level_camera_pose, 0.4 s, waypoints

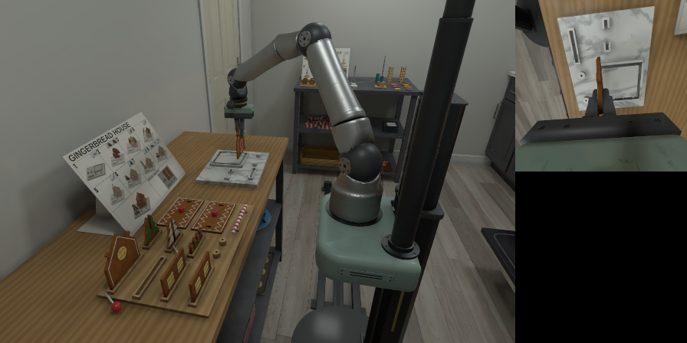R -82 463 1217, 0 100 -1, -98 0 20, 6. Base. Camera 620, -1 47 89, 100 2 0
R480616554500600499402500520006 B500500500

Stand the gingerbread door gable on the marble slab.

R482623561500600500402500519000
